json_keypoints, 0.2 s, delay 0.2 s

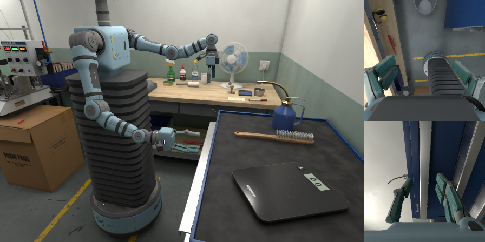R 566 -338 916, 100 1 1, 1 -2 -100, 56. L 552 212 1034, 0 0 -100, 0 -100 0, 120. Camera 689 -1040 1339, -22 88 -42, 97 24 -1
{"right": {"points": [446.1, -339.1, 914.4, 565.7, -336.9, 953.4, 566.5, -338.2, 877.8]}, "left": {"points": [552.4, 211.9, 1153.8, 552.4, 142.0, 1033.8, 552.4, 282.0, 1033.9]}}

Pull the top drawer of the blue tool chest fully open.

{"right": {"points": [448.0, -337.4, 912.9, 568.0, -336.9, 950.6, 567.9, -337.2, 875.0]}, "left": {"points": [551.9, 211.9, 1154.2, 551.9, 141.9, 1034.2, 551.9, 281.9, 1034.3]}}
